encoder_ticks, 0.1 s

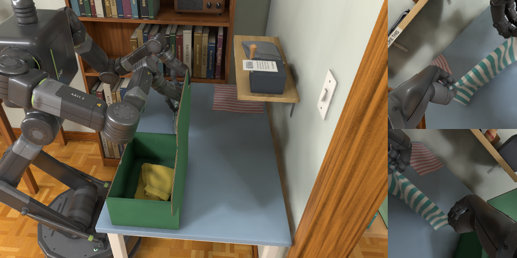R joints 71 12 -84 102 34 -90 81, 459 50 901, 0 0 -100, 100 8 0, 0, tips 15 45 122, 21 58 125, 4 57 125, -12 52 121, -27 55 109. L joints 20 23 -5 115 28 -91 4, 472 251 887, 0 0 -100, -98 22 0, 0, tips 16 -44 121, 21 -58 125, 4 -58 124, -12 -55 121, -27 -57 109. Torso joints 310. Base. Camera 526 -984 1623, 1 78 -62, 100 0 1
2855,2190,1087,3206,2429,1027,2974,0,15,45,122,21,58,125,4,57,125,-12,52,121,-27,55,109,2274,2313,1994,3351,2362,1012,2090,0,16,-44,121,21,-58,125,4,-58,124,-12,-55,121,-27,-57,109,310,0,0,2048

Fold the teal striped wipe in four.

2858,2176,1093,3186,2433,1029,2969,0,16,53,118,20,49,122,4,54,123,-12,52,121,-27,56,109,2286,2319,2000,3331,2377,1016,2076,0,16,-51,118,21,-51,122,4,-57,124,-12,-55,121,-27,-57,109,310,0,0,2048
